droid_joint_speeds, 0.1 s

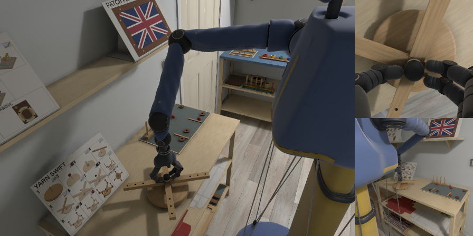R joints 87 1 -121 94 -60 -5 -39, 629 151 101, 0 -1 -100, -75 -66 1, 35, tips 0 -29 159, 15 28 160, -15 28 160. Torso joints 942. Base. Camera 282 994 1112, 25 -78 -58, -96 -28 -4

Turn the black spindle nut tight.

[0.24, -0.19, -0.36, 0.01, 0.35, 0.25, -1.76, 0.77, 0.000, 0.000, 0.000, 0.000, 0.000, 0.000, 0.000, 0.000, 0.000, 0.006, 0.000, 0.000, 0.00]
